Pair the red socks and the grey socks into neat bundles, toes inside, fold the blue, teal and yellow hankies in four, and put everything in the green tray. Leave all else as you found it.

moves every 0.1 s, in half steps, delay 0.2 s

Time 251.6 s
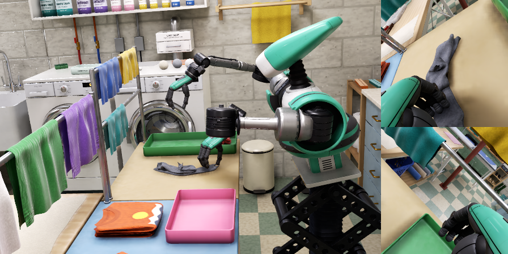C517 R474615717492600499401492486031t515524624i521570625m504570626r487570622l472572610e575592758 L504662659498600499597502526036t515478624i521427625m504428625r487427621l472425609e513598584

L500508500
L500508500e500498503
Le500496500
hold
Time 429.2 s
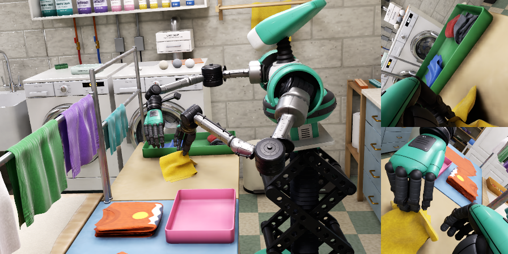C517 R456640667509599488497488401052t515513624i521580625m504580626r488580622l473583609e514591748 L479646655467593512488509401000t516466626i523451625m504451626r487453622l472451609e550626573

R509516467507502489500 L500500500504500502500
R512526470508504491500e498502463 L500498500504500502500
R513532474507504492500e500504472
R513536482503504495500 L500500500503500500500
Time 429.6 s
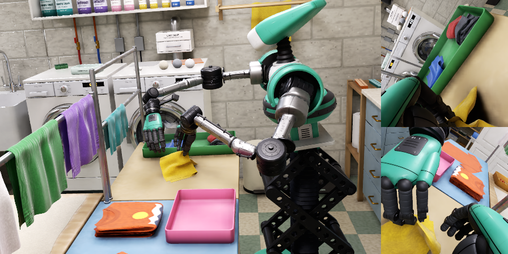C517 R458643660517598493495494400052t515513624i521580625m504580626r488580622l473583609e513592739 L479646655466593515488512401000t516466626i523451625m504451626r487453622l472451609e551627573

R512536490 L500500500504500499500
R512534498
R510530500500500500500 L500498500503500500500
R508526501 L500498500
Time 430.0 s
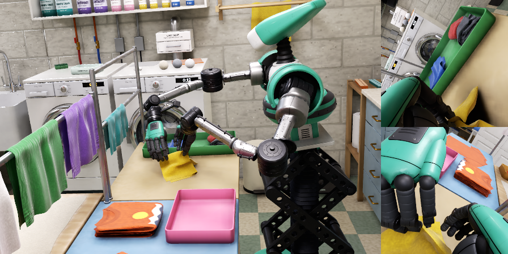C517 R461650657520598495493496400052t515513624i521580625m504580626r488580622l473583609e513595737 L479646655467593517488514402000t516466626i523451625m504451626r487453622l472451609e551627573

R507524499 Le503494495
R504518499
hold
hold
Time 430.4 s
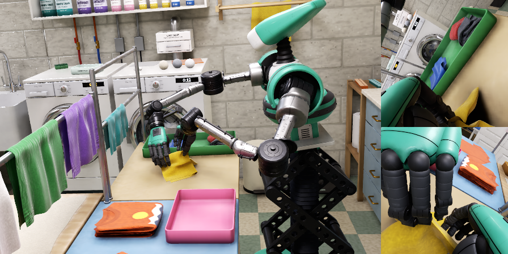C517 R462656657520598495493496400052t515513624i521580625m504580626r488580622l473583609e514597738 L479646655466592518488515402000t516466626i523451625m504451626r487453622l472451609e552626572

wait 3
Rt500503500i500498500m500497500r500497500l500498500
Rt500505500i500495500m500495500r500495500l500495500
Rt500505500m500495500r500495500
Rt500504500i500495500m500495500r500495500l500495500
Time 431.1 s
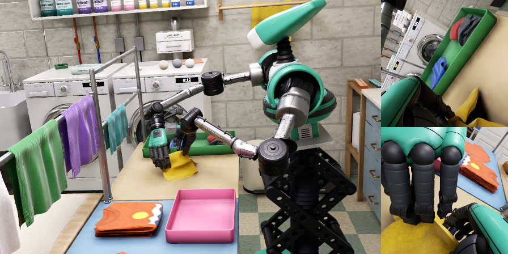C517 R462656657520598495493496400049t515515624i521579625m504578626r488579622l473582609e514597738 L479646655466592518488515402000t516466626i523451625m504451626r487453622l472451609e552626572

Rt500504500i500495500m500495500r500494500l500495500
Rt500504500i500496500m500495500r500494500l500495500
Rt500504500i500496500m500495500r500494500l500495500
Rt500504500i500496500m500494500r500494500l500495500
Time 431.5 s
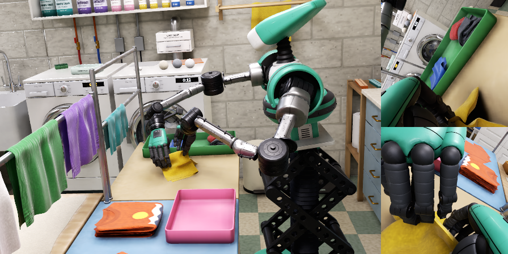C517 R462656657520598495493496400037t515520624i521572625m504571626r488571622l472575609e514597738 L479646655466592518488515402000t516466626i523451625m504451626r487453622l472451609e552626572

Rt500504500i500496500m500494500r500494500l500495500
Rt500504500i500496500m500494500r500494500l500495500
Rt500504500i500496500m500494500r500494500l500495500
Rt500504500i500496500m500494500r500494499l500495500
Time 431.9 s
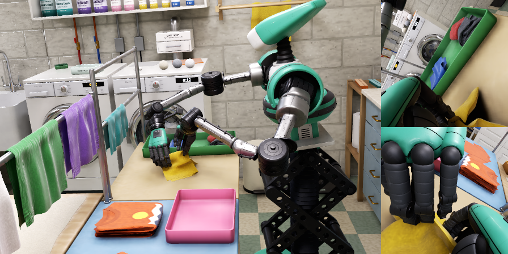C517 R462656657520598495493496400026t515525624i521568625m504564626r488564622l472568609e514597738 L479646655466592518488515402000t516466626i523451625m504451626r487453622l472451609e552626572

Rt499505500i500496500m500494500r500494499l500495500
Rt499505500i500496500m500494500r500495500l500495500
Rt500505500i500496500m500494499r500496500l500495500
Rt500505500i500495500m500494499r500495500l500495500
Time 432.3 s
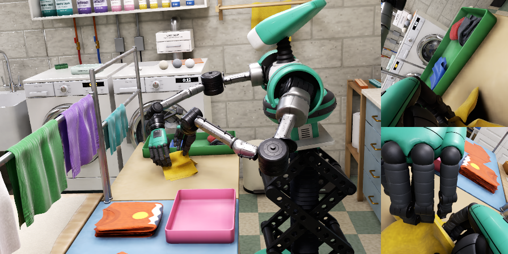C517 R462656657520598495493496400014t515530624i521562625m504556626r488556621l472562609e514597738 L479646655466592518488515402000t516466626i523451625m504451626r487453622l472451609e552626572

Rt500505500i500495500m500495500r500495500l500494500
Rt500505500i500495500m500495500r500495500l500494500
Rt500505500i500495500r500496500l501494500
Rt500506500i500495500l501495500
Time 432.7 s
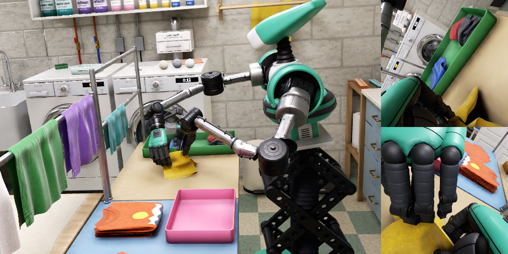C517 R462656657520598495493496400002t515536625i521557625m504550626r488550622l472555609e514597738 L479646655466592518488515402000t516466626i523451625m504451626r487453622l472451609e552626572

Rt500508499i500494499
Rt500504499i500493499
Rt501508498i500496499
Rt501517495i499493497m500494497
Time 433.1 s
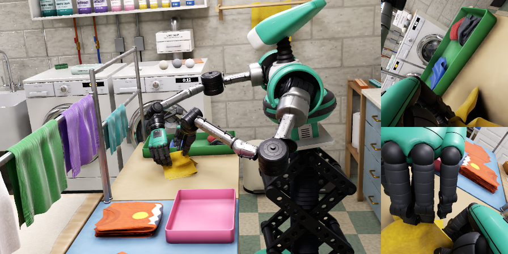C517 R462656657520598495493496400000t515537626i521553626m504550627r488547622l473549609e514597738 L479646655466592518488515402000t516466626i523451625m504451626r487453622l472451609e552626572

Rt502525491i498490496m501492496
Rt503528489i498487495m501491495
hold
Rm501490495
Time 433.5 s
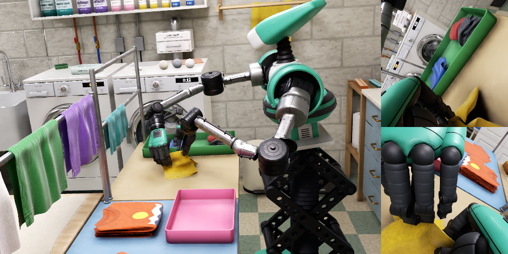C517 R462656657520598495493496400000t514538626i520553626m504551627r488547622l473549609e514597738 L479646655466592518488515402000t516466626i523451625m504451626r487453622l472451609e552626572

Ri500487494
hold
R502500499
hold
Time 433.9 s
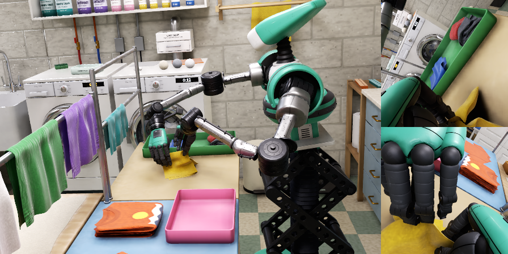C517 R462656657520598495493496400000t514538626i521552626m504551627r488547622l473549609e514597738 L479646655466592518488515402000t516466626i523451625m504451626r487453622l472451609e552626572

hold
R502500499
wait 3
R502500499
hold
hold
R503500500
hold
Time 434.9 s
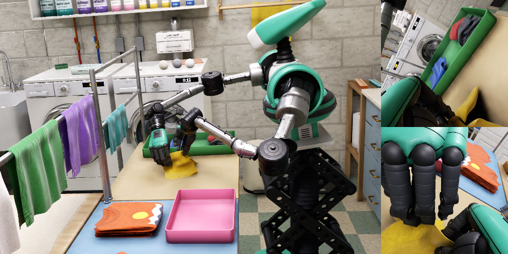C517 R463656656520598495493496400000t514538626i521552626m504551627r488547622l473549609e514598737 L479646655466592518488515402000t516466626i523451625m504451626r487453622l472451609e552626572

hold
R500500500
hold
hold
R502500499
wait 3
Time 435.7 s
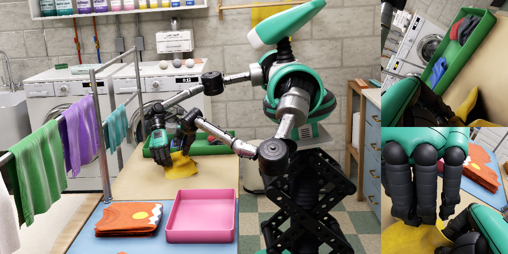C517 R463657656520598495493496400000t514538626i521552626m504551627r488547622l473549609e514598738 L479646655466592518488515402000t516466626i523451625m504451626r487453622l472451609e552626572

hold
R500498500 L500498500500498500500
R498488501501500502500 L502490499499496498500
R497478500504498505500 L503482500497494497500
R497468500505498506500 L503474500495492494500
R498464501506498508500 L503470500495494494500
R498460504505498509500 L503466500495496494500
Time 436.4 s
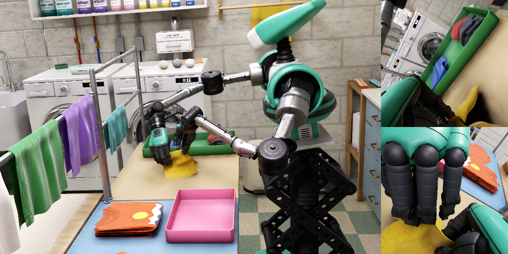C517 R463654656518598497494498400000t514538626i521552626m504551627r488547622l473549609e513595738 L480644655467593516492514401000t516466626i523451625m504451626r487453622l472451609e551625572

R498456504502500509500e498466514 L503462503495500494500
R499452506501500507500e501464517 L504460505495502494500
R498450507501502507500e502464519 L503458507495504494500
R499450508501502507500 L505462509496502495500
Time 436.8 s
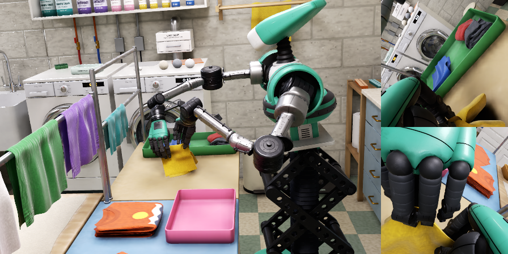C517 R462645657512599499494500400000t514538626i521552626m504551627r488547622l473549609e513588741 L480637655471595512494511401000t516466626i523451625m504451626r487453622l472451609e546623573

R500450510501502507500 L504464512496502495500
R503454513 L505466516
R501460517500500503500 L506468521
R503466523 L506474523499500498500
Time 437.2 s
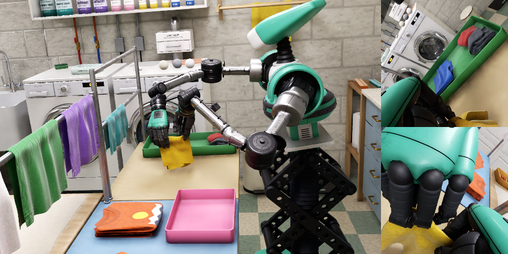C517 R462635659507600500493500400000t514538626i521552626m504551627r488547622l473549609e514583745 L481629657475596510493508401000t516466626i523451625m504451626r487453622l472451609e540621576

R505470529 L507476528
R506472533501500502500 L507478531499500498500
R505476535 L507482531
R505480532e510482528 L504486527
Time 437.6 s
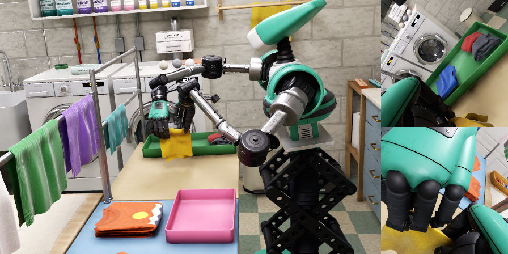C517 R462628664506600499493500400000t514538626i521552626m504551627r488547622l473549609e515579751 L482624662476597509493508401000t516466626i523451625m504451626r487453622l472451609e535620580

R506486526 L503490523
R504490515 L503494513500500500500
R502498506
L500498500
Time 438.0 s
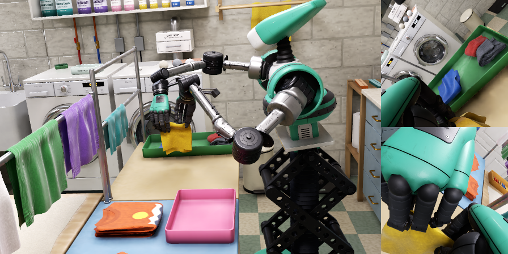C517 R463625670505600500493500400000t514538626i521552626m504551627r488547622l473549609e516577756 L483621667476597509493507401000t516466626i523451625m504451626r487453622l472451609e532619583

hold
hold
hold
hold
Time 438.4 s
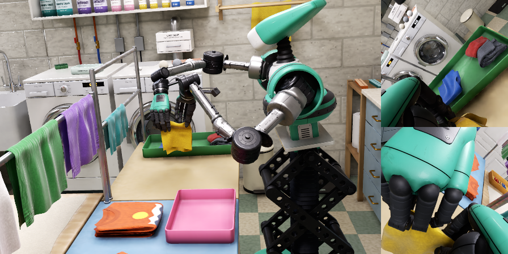C517 R463625670505600500493500400000t514538626i521552626m504551627r488547622l473549609e516577756 L483621668476597509493507401000t516466626i523451625m504451626r487453622l472451609e532619583

hold
hold
hold
hold
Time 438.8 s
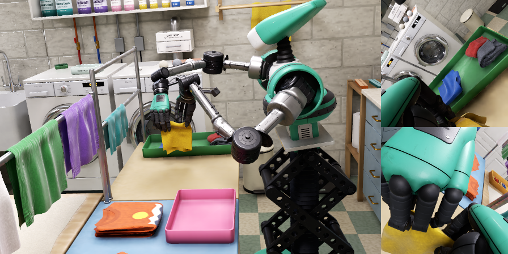C517 R463625670505600500493500400000t514538626i521552626m504551627r488547622l473549609e516577756 L483621668476597509493507401000t516466626i523451625m504451626r487453622l472451609e532619583

hold
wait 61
R505496516 L505498516
R512492534501500502500 L512498534499500498500
R515490547 L516496549500500497500
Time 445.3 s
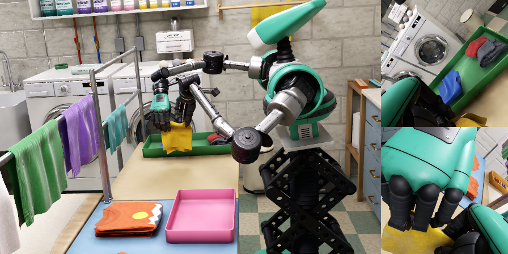C517 R464625671505600500493500400000t514538626i521552626m504551627r488547622l473549609e517577757 L483621668476597509493507401000t516466626i523451625m504451626r487453622l472451609e532619584

R517490553501500502500 L518496555
R519492559504500502500 L519498559503500497500
R520492563507500502500e524488550 L520498563
R520492566507500502500e526488548 L519498569503500497500
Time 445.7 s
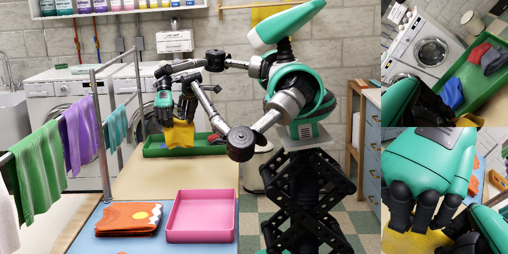C517 R467623682504600502493502400000t514538626i521552626m504551627r488547622l473549609e520576767 L487620679478597509493508401000t516466626i523451625m504451626r488453622l472451609e527619590

R519494572507500499500e528492547 L520498573506500498500
R520496576507500499500e532494549 L521498578506500498500
R519496577508498501500e536490548 L521500578506500498500
R520500579510498500500 L521502581507500497500
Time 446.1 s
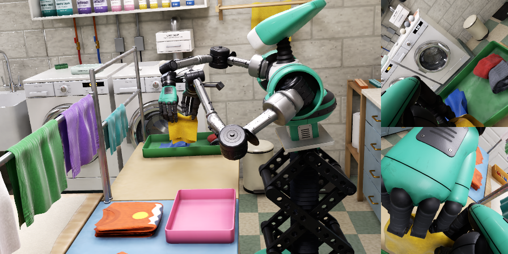C517 R471622697502600506492507401000t514538626i521553626m504551627r488547622l473549609e527574778 L491620694480597512493511401000t516466626i523451625m504451626r488453622l472451609e522620600

R518502580513500500500 L519504582509500498500
R517506581514500499500 L517510581512500498500
R515508580514500499500 L517512579512500498500
R514510576514500499500 L514516576513500497500
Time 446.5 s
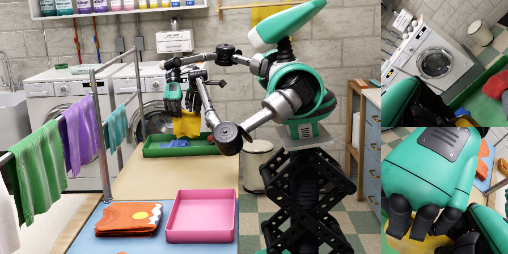C517 R475622713502599514493514401000t514538626i521553626m504551627r488547622l473549609e534574787 L494621712481597517493516402000t516466625i523451625m504451626r488453622l472451609e519621611

R514510571516498500500e529496523 L514516571513500497500
R510514567517498499500e522494518 L511522565514500499500
R509520559517500499500 L511528558516500497500
R509526552517500499500 L507532551516500497500
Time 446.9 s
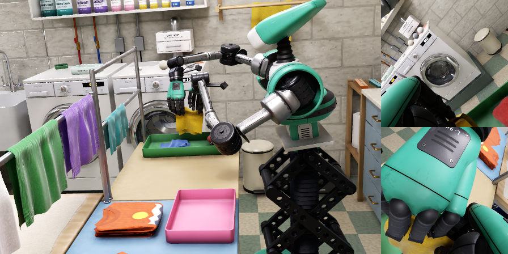C517 R477625729501597525493525403000t514538626i521553626m504551627r488547622l473549609e540574792 L497625727483595525493525403000t516466625i523451625m504451626r488453622l472451609e519625621

R506532546516500497500 L507536543517500496500
R504534540516500497500 L506536536516502497500
R502530532514500499500 L504532530514502499500
R501516517 L502520519510500500500
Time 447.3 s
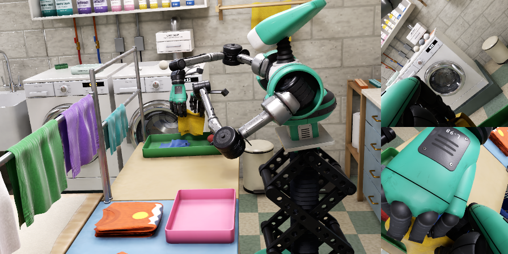C517 R478631739503594535493535407000t514538626i521553626m504551627r488547622l473549609e542576795 L498632737485592536493535407000t516466625i523451625m504452626r488453622l472451609e522631625

R502506506
hold
hold
hold
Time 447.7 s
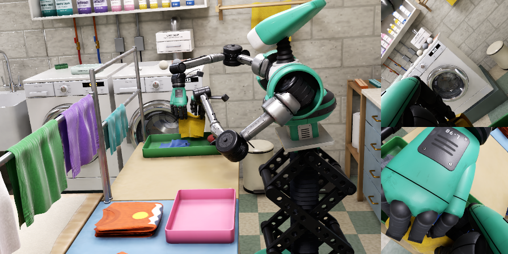C517 R479633742503592539493539408000t514538626i521553626m504551627r488547622l473549609e543576795 L499634740485591540493539408000t516466625i523451625m504452626r488453622l472451609e524634625

hold
hold
R499506498 L500508497
R500514497 L500516497
R500520497 L500522497
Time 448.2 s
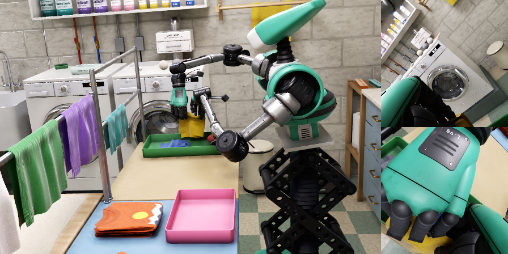C517 R479634742503592539493539408000t514538626i521553626m504551627r488547622l473549609e542576795 L498635739485591540493539408000t516466625i523451625m504452626r488453622l472451609e524634625

R501520494 L501522494
R500520490 L500522490
R499518486e492496493 L500520487
R498516481 L499518480
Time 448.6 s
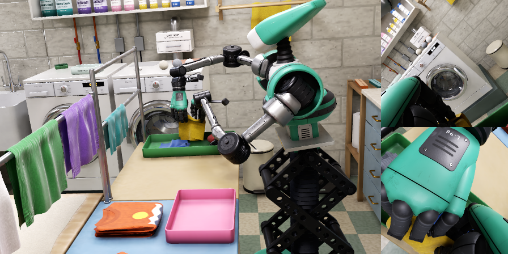C517 R479638741503592539493539408000t514538626i521553626m504551627r488547622l473549609e542578795 L498639738485591540493539408000t516466625i523451625m504451626r488453622l472451609e526636623

R498514476 L497516474
R499516473 L499516470
R497514471 L499518470
R496516470 L497518471
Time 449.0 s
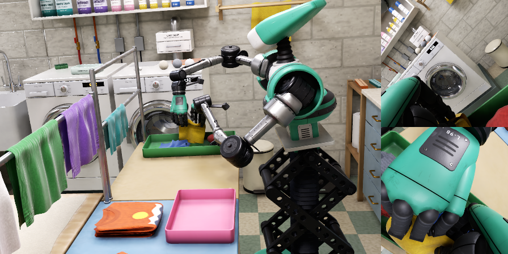C517 R478642736503592539493539408000t514538626i521553626m504551627r488547622l473549609e539577793 L498643733485591540493539408000t516466625i523451625m504451626r487453622l472451609e528638618

R499518470503500500500 L497520471502500499500
R499518470 L499522470
R499518470 L499522470502500499500
R497518471502500499500 L499522473
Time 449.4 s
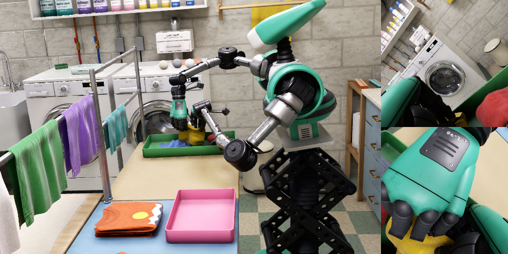C517 R478646730503592540493540409000t514538626i521553626m504551627r488547622l473549609e535578789 L498647727485590540493540409000t516466625i523451625m504451626r487453622l472451609e531639612

R499518473 L499522473
R499518473 L499522473
R497518474 L499522473
R497518474e487498484 L498522476
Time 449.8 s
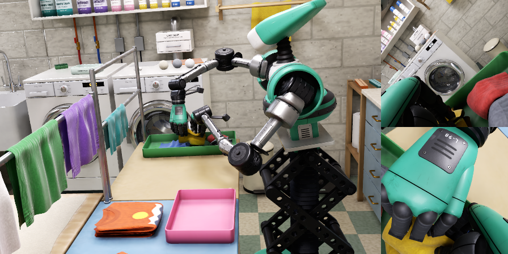C517 R478650724503591541494541409000t514538626i521553626m504551627r488547622l473549609e531579785 L497652721485590541494540409000t516466625i523451625m504451626r487453622l472451609e534641607

R498516476 L498522476
R498514476 L500518477
R498514476 L500518477
R498510478 L499516480
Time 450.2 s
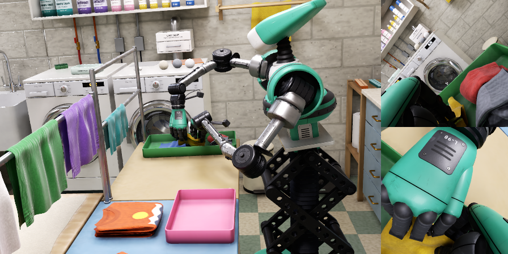C517 R477653719503591541494541409000t514538625i521553626m504551627r488547622l473549609e528580782 L497656716485590541494540409000t516466625i523451625m504451626r487453622l472451609e537641603

R498508478 L499514480
R498506481 L499510483
R499506486 L500510484
R500502490 L501506492
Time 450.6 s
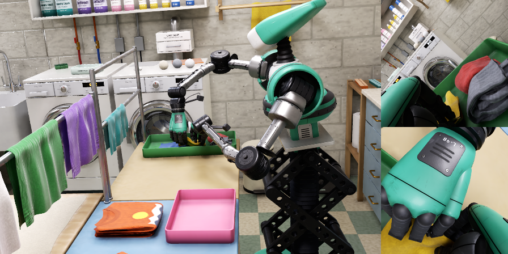C517 R477656715503591541493541409000t515539625i521553626m504551627r488547622l473549609e526581779 L496659712485590541494540409000t516466625i523451625m504451626r487453622l472451609e539641599

R500500497
L500500500
hold
hold
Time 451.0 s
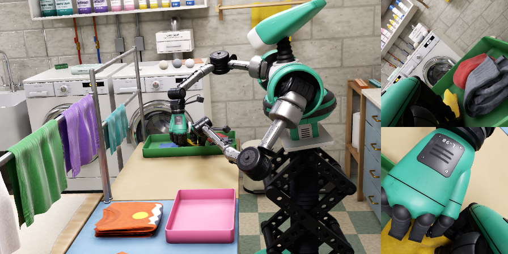C517 R477656713503591541493541409000t515539625i521553626m504551627r488547622l473549609e526581778 L496659711485590541494540409000t516466625i523451625m504451626r487453622l472451609e540641598

hold
Rt503522491i499489496m500492496r500502500l499502500 Lt502476491i497508496m500505496r500498500l500497500
R500496500t501508496i500499498m500502497r499509500l498509501 L500498500t500489496i499497500m499495499r500492500l499491501
R500494500498500501500t501494498i500509499m500511498r500516500l500515500 L500496500t500503498i499487500m500485499r499480502l499485501
R500494500496500501500t500489499i500512499m500512498r500512500l500513500 L500494500497500500500t500509499i500486499m500484500r500485500l500487500
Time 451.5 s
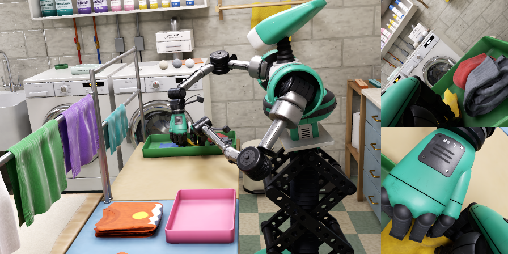C517 R477656713503591540493541409000t515539625i521554626m504552627r488550622l472552610e526581778 L496659711486590541494540409000t515464625i521448626m504450625r487450622l472448609e540641598

R502492499496500501500t500487500i500512500m500512500r500510500l501507499 L502492499496500501500t500512500i500486499m501487500
R500490497494500499500t500493500i500505500m500506500l501506500 L500490497496500501500t500507501i500493500m500494500r501496499l501493499
R499486493t500498500 L499486493496500501500t500502501m500499500
R498484488496500501500m500499500l500503500 L500482490496500501500i500501500r500498500
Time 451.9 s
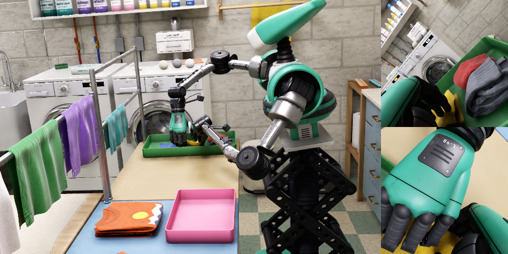C517 R477654713503593538493538408024t515528624i521566625m504566625r487565622l472565609e527581779 L497658711485591539494538408026t515473624i521433625m504433625r488435622l472434609e539640598

R497482484496500501500 L500480484496500501500t500499500i500501500
R498480481494500499500 L501480479494500499500
R497480474494500499500 L500480474494500499500
R495478468496500501500 L501478469493500501500
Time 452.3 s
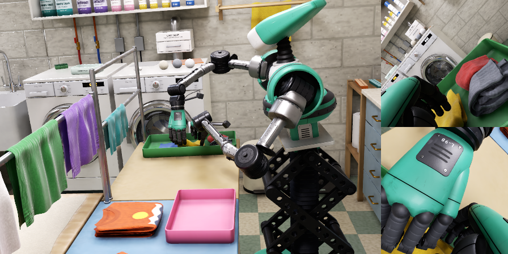C517 R476651710503594534493535406023t515528624i521566625m504565625r487566622l472568609e526581779 L496654707485592535493535407025t515473625i521433625m504433625r488433622l473431609e538638596

R494474464493500501500e491486482 L501472463493500501500
R494466464490500500500e492484483 L502468460493500501500
R493462472488504502500e499488496 L499474460494498499500
R493462485488508502500e505496506 L496482457497496497500
